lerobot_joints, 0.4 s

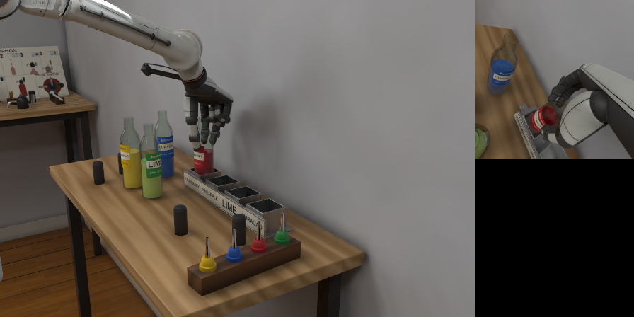R joints 3 26 88 21 48 -70, 740 58 141, 0 0 -100, 83 56 0, 51, tips 21 31 177, 34 102 178, 9 104 178, -14 61 80, -31 59 72. Torso joints 519. Base. Camera 91 -1099 507, 53 80 -30, 83 -55 -1
{"j1.pos": 3.4, "j2.pos": 25.8, "j3.pos": 87.6, "j4.pos": 21.3, "j5.pos": 47.5, "j6.pos": -70.4, "grip.pos": 38, "thumb_x.pos": 20.7, "thumb_y.pos": 30.5, "thumb_z.pos": 176.6, "index_x.pos": 34.5, "index_y.pos": 102.2, "index_z.pos": 178.4, "middle_x.pos": 8.9, "middle_y.pos": 104.3, "middle_z.pos": 177.7, "ring_x.pos": -14.0, "ring_y.pos": 61.2, "ring_z.pos": 79.6, "little_x.pos": -31.1, "little_y.pos": 59.2, "little_z.pos": 72.4, "t1.pos": 518.5, "forward.pos": 0.0, "left.pos": 0.0, "turn_left.pos": 0.0}

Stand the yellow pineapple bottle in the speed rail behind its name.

{"j1.pos": 3.3, "j2.pos": 25.3, "j3.pos": 87.0, "j4.pos": 20.2, "j5.pos": 48.7, "j6.pos": -69.7, "grip.pos": 61, "thumb_x.pos": 21.6, "thumb_y.pos": 13.1, "thumb_z.pos": 176.6, "index_x.pos": 33.5, "index_y.pos": 118.9, "index_z.pos": 178.4, "middle_x.pos": 9.0, "middle_y.pos": 121.0, "middle_z.pos": 177.8, "ring_x.pos": -13.9, "ring_y.pos": 57.5, "ring_z.pos": 89.4, "little_x.pos": -30.0, "little_y.pos": 55.7, "little_z.pos": 81.1, "t1.pos": 518.6, "forward.pos": -0.1, "left.pos": 0.2, "turn_left.pos": 0.0}
